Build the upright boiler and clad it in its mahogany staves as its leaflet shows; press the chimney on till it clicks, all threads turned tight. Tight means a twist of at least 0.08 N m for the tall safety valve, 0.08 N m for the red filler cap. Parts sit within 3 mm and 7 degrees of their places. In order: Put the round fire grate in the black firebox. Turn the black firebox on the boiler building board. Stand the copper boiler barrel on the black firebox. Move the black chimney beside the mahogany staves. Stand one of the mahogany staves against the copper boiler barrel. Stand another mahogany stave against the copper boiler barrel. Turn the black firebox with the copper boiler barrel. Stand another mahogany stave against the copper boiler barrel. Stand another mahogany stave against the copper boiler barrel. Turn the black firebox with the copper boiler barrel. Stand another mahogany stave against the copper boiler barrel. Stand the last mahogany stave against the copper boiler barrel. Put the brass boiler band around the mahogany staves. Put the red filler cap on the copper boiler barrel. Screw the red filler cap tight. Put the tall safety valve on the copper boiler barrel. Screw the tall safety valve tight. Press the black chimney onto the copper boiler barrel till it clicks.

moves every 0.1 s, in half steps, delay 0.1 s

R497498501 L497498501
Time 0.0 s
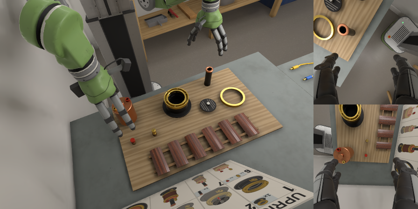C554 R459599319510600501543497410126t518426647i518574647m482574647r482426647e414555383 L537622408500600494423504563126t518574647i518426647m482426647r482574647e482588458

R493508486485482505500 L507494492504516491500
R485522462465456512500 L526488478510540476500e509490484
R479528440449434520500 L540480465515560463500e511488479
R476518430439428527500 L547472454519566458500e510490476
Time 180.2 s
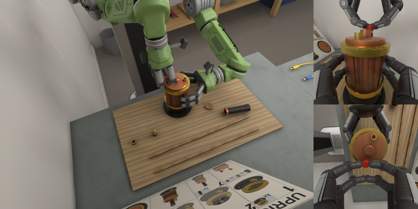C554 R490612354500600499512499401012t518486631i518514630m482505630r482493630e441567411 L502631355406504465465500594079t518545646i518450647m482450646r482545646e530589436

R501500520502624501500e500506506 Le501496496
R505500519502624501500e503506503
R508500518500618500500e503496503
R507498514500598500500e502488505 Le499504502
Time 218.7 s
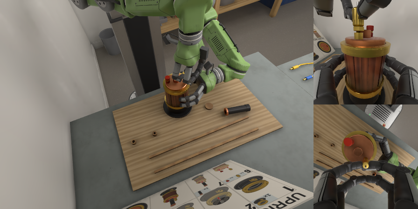C554 R512610351500600500575500566010t518487631i518513630m482506630r482494630e455556403 L502631355406504465465500594079t518545646i518450647m482450646r482545646e530588435

R481498493500622500500e492498499
R482498497500622500500e491502501
R480500501500622500500e490504503
R481500505500622500500e490506504
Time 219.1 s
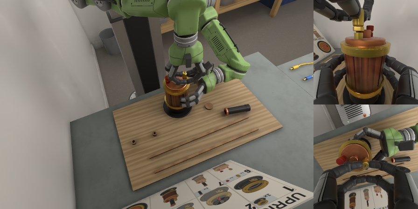C554 R509610350500600500600500497010t518487631i518513630m482506630r482494630e454556403 L502631355406504465465500594079t518545646i518450647m482450646r482545646e531587435

R482498508500624500500e489508506
R482498512500622500500e490512509
R485500516500622500500e490508509
R489500517500622500500e492508510
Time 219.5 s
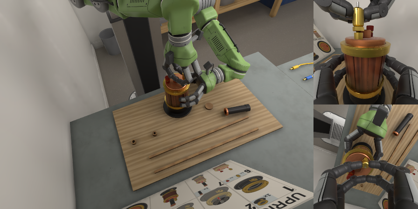C554 R506610352500600500562500421010t518487631i518513630m482506630r482494630e451558405 L502631355406504465465500594079t518545646i518450647m482450646r482545646e530588435

R493498519500622500500e494506510
R496500520502622501500e497512507 Le501498498
R501500520502622501500e500512506 Le501496496
R505500519500622500500e502512505 Le501496496
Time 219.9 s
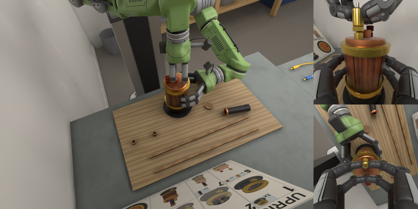C554 R505610356500600500469500405010t518487631i518513630m482506630r482494630e449560408 L502631355406504465465500594079t518545646i518450647m482450646r482545646e531588435

R508500518500618500500e502500505
R507500514500598500500e503492503
R505498509500574500500e504488501 Le499506502
R502498505500540500500
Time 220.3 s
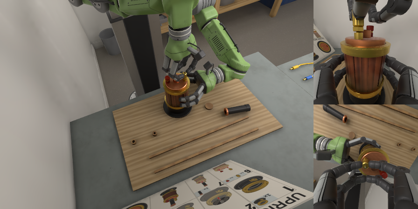C554 R507610358500600500418500443010t518487631i518513630m482506630r482494630e449560409 L502631355406504465465500594079t518545646i518450647m482450646r482545646e531587435

hold
R499500502500502500500t501503498i500496498m500497498r500503498
Rt501503499i500497499m500498499r500502499
Rt500502499i500498499
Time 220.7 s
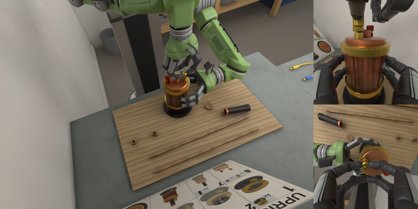C554 R507610359500600500412500453011t519487631i518514630m482506630r482494630e450559409 L502631355406504465465500594079t518545646i518450647m482450646r482545646e530588435

Rt500501500i500499500m500499500r500501500
Rt500499500i500499500m500500499r500500499
Rt500498500i500501500m500501500r500499500
Rt500498500i500501500m500502500r500498500
Rt500497500i500502500m500503500r500497500
R497498503t500495500i500506500m500507500r500493500
Rt500497500m500509500r500491500
